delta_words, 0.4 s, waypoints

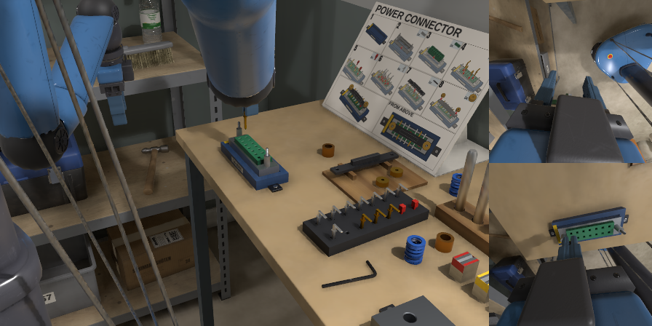R 4 431 983, 0 100 -1, 41 0 -91, 4. L -286 439 996, 2 99 11, 21 10 -97, 54. Base. Camera 545, -1 50 87, 100 2 0

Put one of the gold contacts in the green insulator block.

R right 1 down 13 away 1 tipaway 0 open 2 L right 1 B500500500
